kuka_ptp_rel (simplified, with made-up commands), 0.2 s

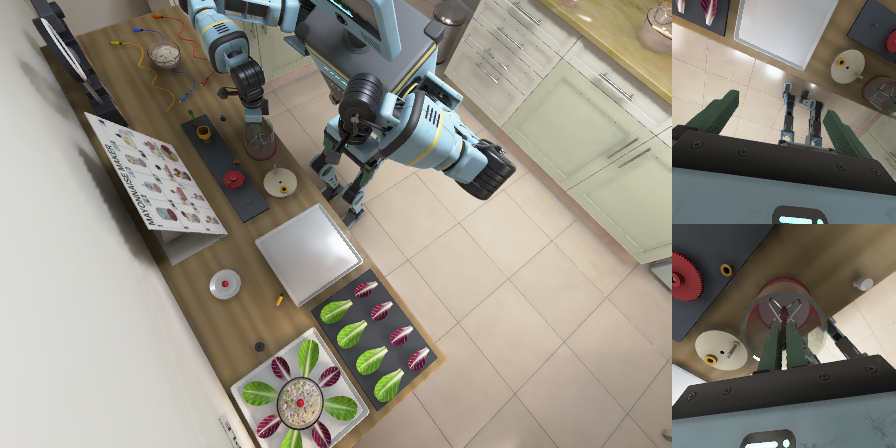R joints 137 38 -103 124 -78 81 -59, 402 -138 958, 1 0 -100, -63 -78 -1, 8. L joints 157 48 -92 105 124 -109 62, 412 240 1183, 0 0 -100, 0 -100 0, 110. Torso joints 392. Base. Camera 774 469 1819, -34 -20 -92, -70 71 10

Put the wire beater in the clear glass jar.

R: PTP_REL {A1 0.06, A2 -0.02, A3 0.04, A4 0.08, A5 -0.04, A6 -0.01, A7 0.10}
R: GRIP(22.5)
